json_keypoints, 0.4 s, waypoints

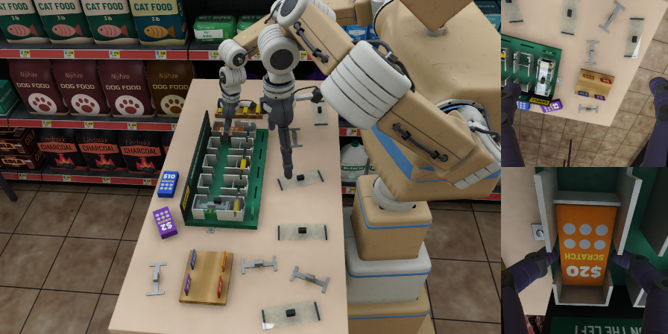R 500 -334 44, 17 -2 -99, 12 99 0, 54, tips 0 -36 146, 0 35 147. L 343 143 411, 0 0 -100, -18 98 0, 126, tips 0 75 146, 0 -74 147. Base. Camera 376 806 1051, 3 -69 -72, -100 1 -6
{"right": {"points": [480.0, -331.6, 162.4, 495.3, -371.4, 44.3, 504.4, -297.6, 44.0], "thumb": [0.0, -35.6, 145.9], "index": [0.0, 35.3, 146.7]}, "left": {"points": [342.3, 143.0, 531.1, 329.7, 214.8, 411.0, 355.4, 70.9, 411.2], "thumb": [0.0, 74.6, 146.0], "index": [0.0, -74.1, 146.5]}, "base": [0.0, 0.0, 0.000]}

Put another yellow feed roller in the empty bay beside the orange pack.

{"right": {"points": [467.5, -365.5, 213.9, 492.2, -404.0, 97.0, 479.0, -331.0, 93.7], "thumb": [0.0, -35.8, 145.9], "index": [0.0, 35.6, 146.7]}, "left": {"points": [342.3, 143.3, 531.1, 329.7, 215.0, 411.0, 355.4, 71.2, 411.3]}, "base": [0.1, 0.0, 0.000]}
